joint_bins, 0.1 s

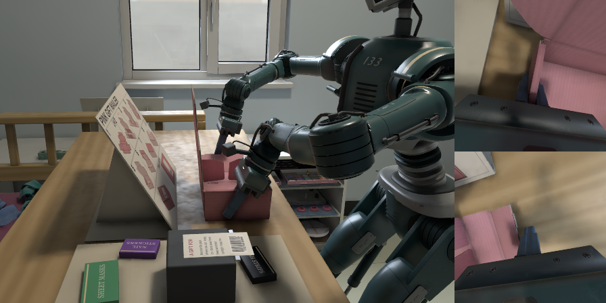R joints 78 71 -91 120 68 -69 54, 431 -294 36, 29 3 -96, -1 -100 -4, 0. L joints 81 35 -102 121 44 -79 94, 444 98 24, 50 0 -87, 0 -100 0, 9. Torso joints 337. Base. Camera 556 990 458, -11 -94 -31, -99 11 2

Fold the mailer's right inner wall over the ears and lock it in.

126 127 130 132 126 134 134 0 128 128 128 128 128 128 128 15 128 128 128 128
